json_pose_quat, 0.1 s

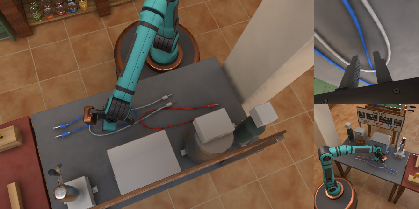R 361 -601 33, -20 -28 -94, 82 -57 0, 26. Camera 723 -667 1161, -25 26 -93, 59 80 7
{"arm": {"position": [0.361, -0.601, 0.033], "rotation": [0.080, 0.873, 0.456, -0.155], "gripper": 0.026}}

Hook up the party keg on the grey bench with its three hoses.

{"arm": {"position": [0.361, -0.601, 0.018], "rotation": [0.081, 0.873, 0.455, -0.155]}}
